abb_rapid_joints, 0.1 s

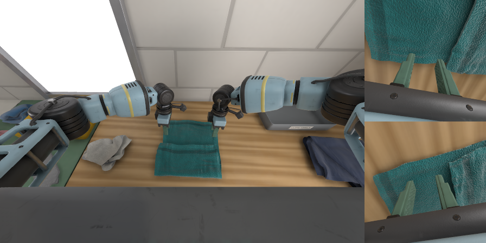R joints 111 27 -118 85 -77 67 -32, 495 -161 854, -15 1 -99, -98 8 15, 36. L joints 95 17 -93 74 86 -85 -37, 508 80 852, -16 2 -99, -98 8 16, 36. Torso joints 463. Base. Head 0 52. Camera 153 0 1373, 62 0 -79, 0 -100 0
T_ROB_R: MoveAbsJ [111.4,26.7,-118.5,85.4,-77.1,67.1,-31.7], vmax, fine, tool0;
T_ROB_R: g_MoveTo 35.6;
T_ROB_L: MoveAbsJ [95.3,16.8,-93.4,74.3,86.2,-84.7,-37.0], vmax, fine, tool0;
T_ROB_L: g_MoveTo 35.7;
Set_torso [462.8];
Set_base [0.0,0.0,0.0];
Set_head [0.0,52.0];

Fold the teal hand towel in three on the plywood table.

T_ROB_R: MoveAbsJ [111.9,25.4,-117.2,80.4,-76.1,68.7,-35.1], vmax, fine, tool0;
T_ROB_L: MoveAbsJ [97.6,14.4,-94.1,68.2,87.5,-84.4,-40.7], vmax, fine, tool0;
Set_base [-0.1,0.0,0.0];
